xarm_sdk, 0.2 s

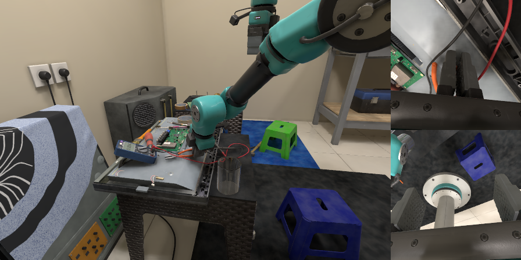R 674 -227 397, 0 0 -100, 0 -100 0, 94. L 803 -52 67, 31 -21 -93, -77 52 -38, 6. Camera 481 445 413, 51 -76 -40, -84 -55 -2
right.set_servo_cartesian([674.3, -227.2, 397.2, -180.0, 0.0, 0.0])
right.set_gripper_position(850)
left.set_servo_cartesian([802.7, -51.6, 66.5, -157.9, 0.1, -123.9])
left.set_gripper_position(52)

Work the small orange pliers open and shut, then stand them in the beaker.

left.set_servo_cartesian([803.0, -51.5, 66.7, -157.9, 0.1, -123.8])
left.set_gripper_position(2)
